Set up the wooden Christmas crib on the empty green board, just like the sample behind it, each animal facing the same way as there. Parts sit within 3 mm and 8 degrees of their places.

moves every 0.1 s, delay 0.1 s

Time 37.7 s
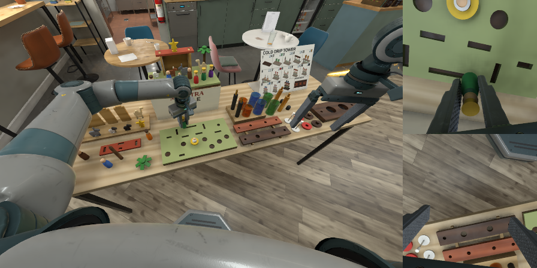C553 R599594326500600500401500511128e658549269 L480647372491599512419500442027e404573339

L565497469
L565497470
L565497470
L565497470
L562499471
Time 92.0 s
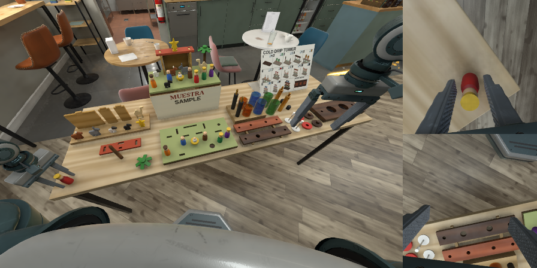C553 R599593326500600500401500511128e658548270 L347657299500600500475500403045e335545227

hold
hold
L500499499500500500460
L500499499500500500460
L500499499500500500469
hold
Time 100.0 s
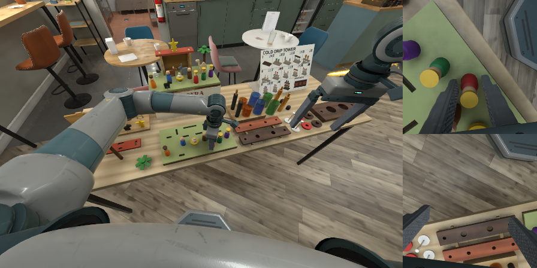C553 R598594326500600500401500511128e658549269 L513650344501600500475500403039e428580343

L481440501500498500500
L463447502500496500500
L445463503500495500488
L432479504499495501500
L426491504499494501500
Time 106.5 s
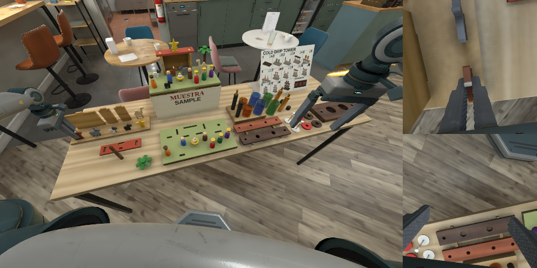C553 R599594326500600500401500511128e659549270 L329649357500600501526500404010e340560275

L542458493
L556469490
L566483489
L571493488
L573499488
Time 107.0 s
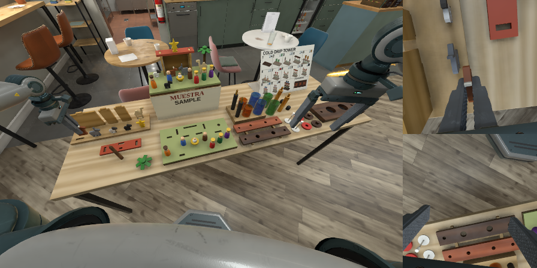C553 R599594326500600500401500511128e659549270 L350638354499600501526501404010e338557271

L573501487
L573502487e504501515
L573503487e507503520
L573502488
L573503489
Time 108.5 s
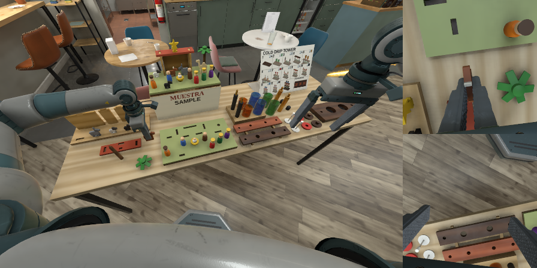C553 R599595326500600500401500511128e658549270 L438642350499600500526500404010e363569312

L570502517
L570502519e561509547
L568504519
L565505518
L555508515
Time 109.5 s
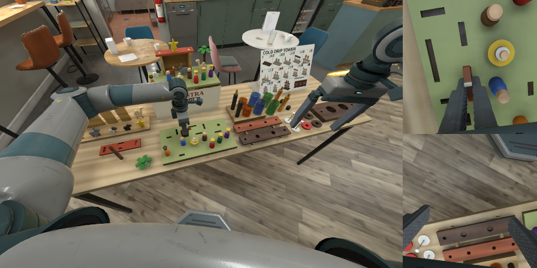C553 R599594326500600500401500511128e658549269 L477647361500600500526500403010e396576335

hold
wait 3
L498499499
hold
L498500499
hold
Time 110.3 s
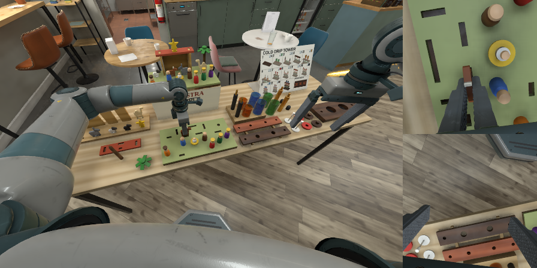C553 R599594326500600500401500511128e658549269 L477648361500600500526500403010e396576335

hold
L499500499
L499502499
L499505499
L499506499
L499506499
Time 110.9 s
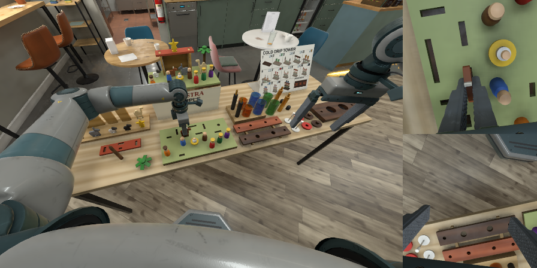C553 R599594326500600500401500511128e658549269 L477649361500600500526500403010e396577335

L499505499
L499505499
L499505499
L499505499
L499505499
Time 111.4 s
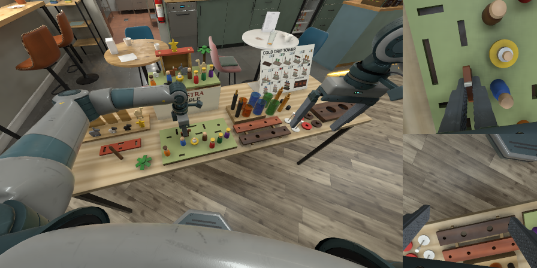C553 R599594326500600500401500511128e658549269 L477652361500600500526500403010e396579334

L499505499
L499504499
hold
hold
L499501499499500500515
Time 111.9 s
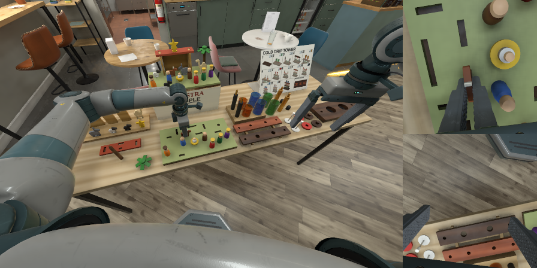C553 R599594326500600500401500511128e658549269 L477653361500600500526500403010e396579334

L499501499499500500511
L500500499
hold
L500497499
L499486499
L499472499
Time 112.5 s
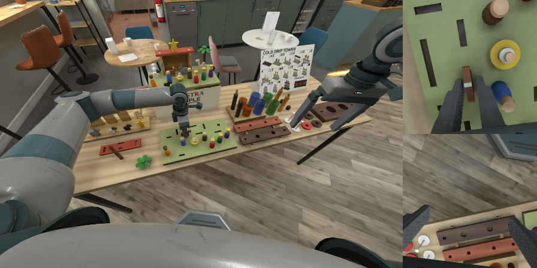C553 R599594326500600500401500511128e658549269 L477653361500600499526499403021e396579334

L496454500501498500500
L492443499500494500500
L479444500500483500500
L465453499499471500500
L451468500499461500500
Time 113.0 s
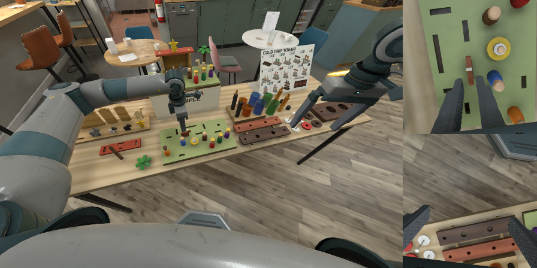C553 R599594326500600500401500511128e658549269 L473635361500600500535500407021e390569334

L442482500499457500506e456489475
L437492501500456500500e455492471
L436498501500456500500e454496467
L435501500500455501500e457498466
L435503500500455501500e459496465
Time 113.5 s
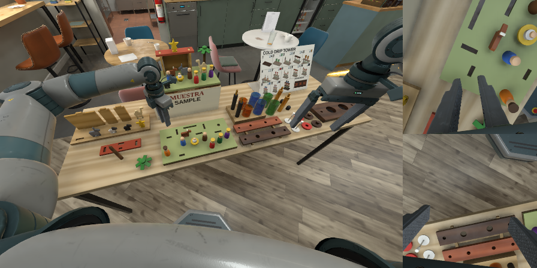C553 R599594326500600500401500511128e658549269 L450629361501600500582499443027e372566322

L435503500500455501500e461495464
L435503500500456500500e464496463
L436502501500456500500
L436502501500456500500
L436502501500456500500
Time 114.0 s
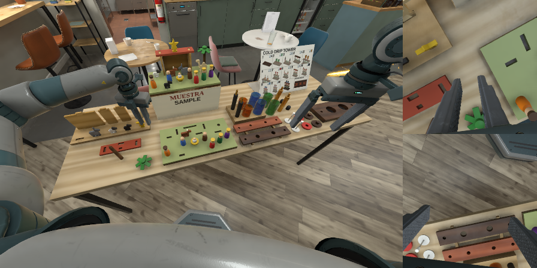C553 R599594326500600500401500511128e658549269 L424630362501600500600499503027e357565306

L436503500500456500500
L436503500500456500500
L436502500500455500500
L436502500500455501500
L436502501500455501500
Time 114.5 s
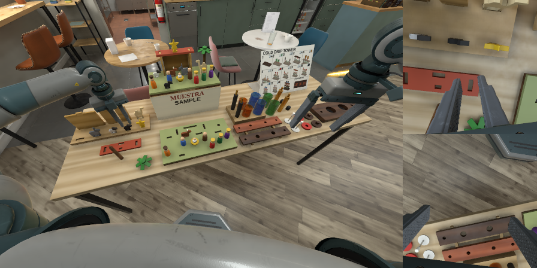C553 R599595326500600500401500511128e658549270 L398632363501600500579499561027e347563292

L436502501500456501500
L436502501500456500500
L436502500500456500500
L436502500500456500500
L437504500500457501500
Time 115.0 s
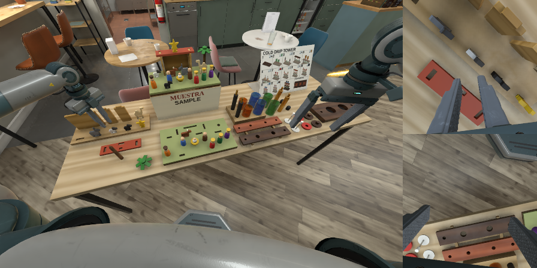C553 R599595326500600500401500511128e659549270 L372633363501600500528500596027e342561283

L440505500500458501500
L450508500501465501500
L463509500501474501500
L478508499501485501500
L489504499
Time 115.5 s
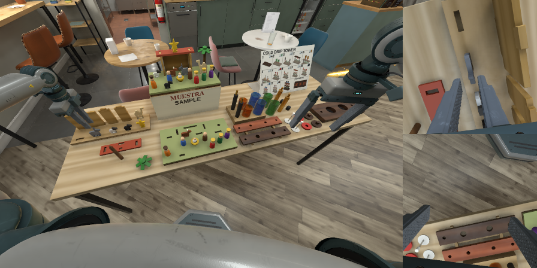C553 R599595326500600500401500511128e659549270 L352636364501600500478500598027e341561279

L496501499500497501500
hold
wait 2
L501498499
hold
L502497499
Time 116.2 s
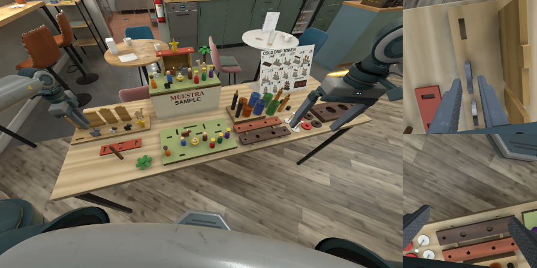C553 R599595326500600500401500511128e659549270 L350637364500600500474500597027e341561279

hold
L502498500
hold
hold
hold
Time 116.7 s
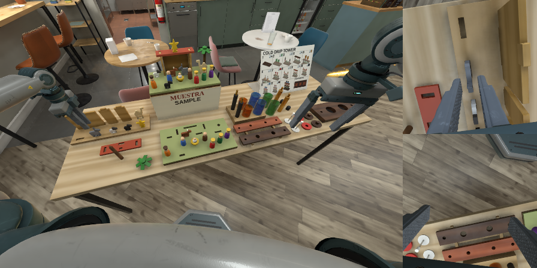C553 R599595326500600500401500511128e659549270 L350637364500600500474500597027e341561279

L500510497
L499523496e501503503
L499535496e502506504
L500540498
L500535498500500500500
L501528498
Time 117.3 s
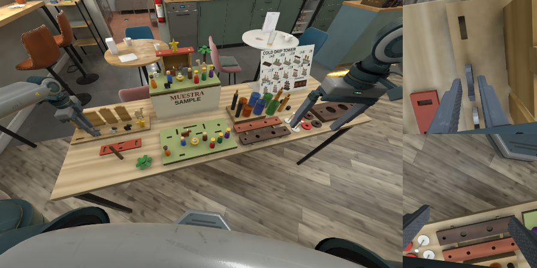C553 R599594326500600500401500511128e659549270 L350648363500600500474500597027e342563280

L501517499
hold
hold
L500499499
hold
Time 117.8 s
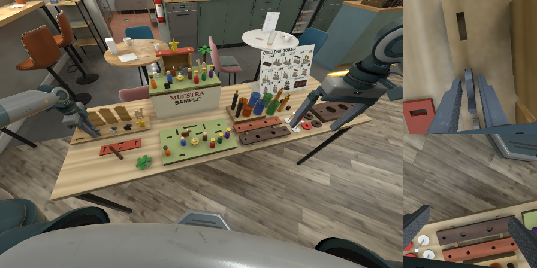C553 R599594326500600500401500511128e659549270 L350654363500600500474500597027e342565281

hold
hold
hold
L500499499
hold
hold
L500499499500500500473
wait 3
L501491499
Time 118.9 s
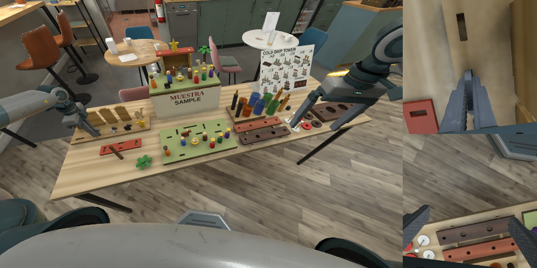C553 R599594326500600500401500511128e659549270 L350654363500600500474500597009e342565281

L501479499
L507463500500505500500
L517451500500514500500
L533450500500524500500
L548459499500533500500
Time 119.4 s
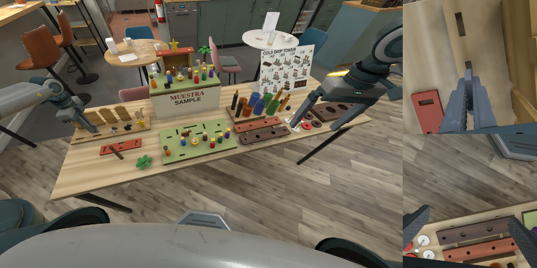C553 R599594326500600500401500511128e659549270 L354641364500600500486500599009e341561280

L561472500499538500500
L568484500499541500500
L571490501499542500500e512504526
L572494500500542499500e513503527
L573495500500542499500
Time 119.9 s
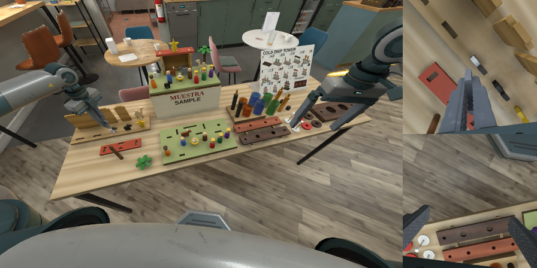C553 R599594326500600500401500511128e659549270 L380633364500600500541500591009e344562287

L572495500500542499500
L573495500500542500500
L573495500500542500500
L573495500500542500500
L572496500500542500500
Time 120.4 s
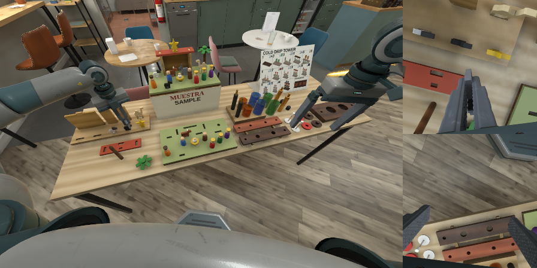C553 R599594326500600500401500511128e658549270 L410632364499600500585501552009e353564301

L572496500500542499500e535505543
L572496500500542499500e539504544
L572495501500542499500e542502544
L572495500500542500500
L572495500500542500500
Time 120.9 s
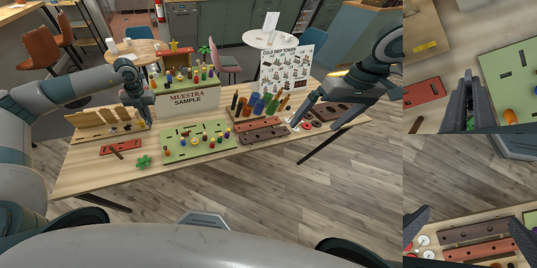C553 R599594326500600500401500511128e658549270 L439630365500600500600500496009e368566318

L572496500500541500500
L572496500500541499500
L572495500500542499500
L571495500500542499500
L571497500500542500500
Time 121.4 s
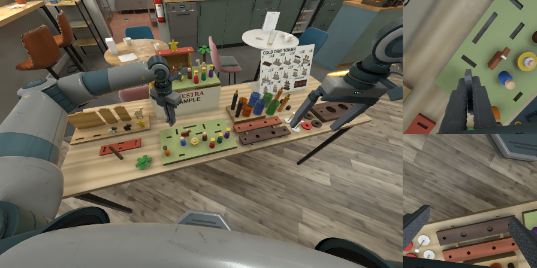C553 R599594326500600500401500511128e658549269 L468629365500600500580500440009e390567334

L570503500501542500500
L568512500501542499500
L558525500501538499500
L542539500500532499500
L524545500500523499500
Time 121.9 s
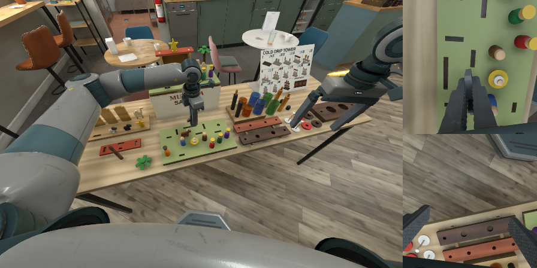C553 R599594326500600500401500511128e658549269 L493635366499600500537500407009e412570342

L510541500501513499500e511519499
L503529499501506499500
L500516499
hold
hold
